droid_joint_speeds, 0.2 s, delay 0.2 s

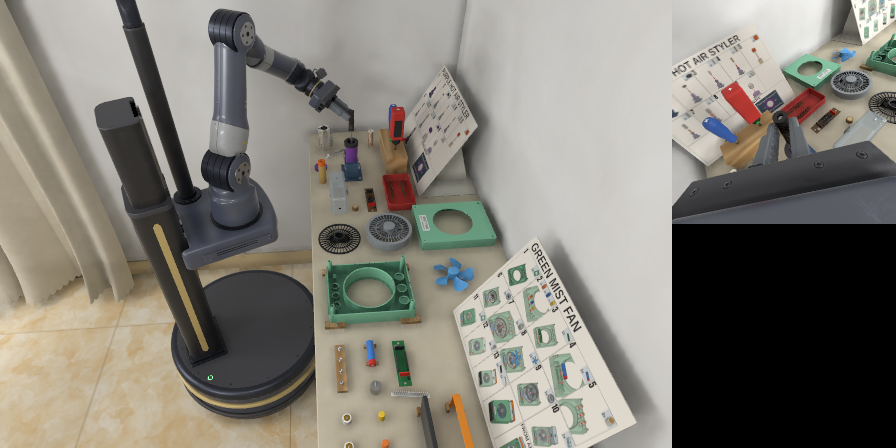R joints -37 26 99 -65 72 120, 491 86 991, 54 -67 -51, -78 -63 0, 17. Torso joints 425. Base. Camera -98 -1128 1764, 29 67 -68, 90 -43 -3

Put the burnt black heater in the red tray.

[-0.01, -0.23, -0.28, 0.11, 0.24, -0.47, 0.89, 0.000, 0.000, 0.000, 0.00]
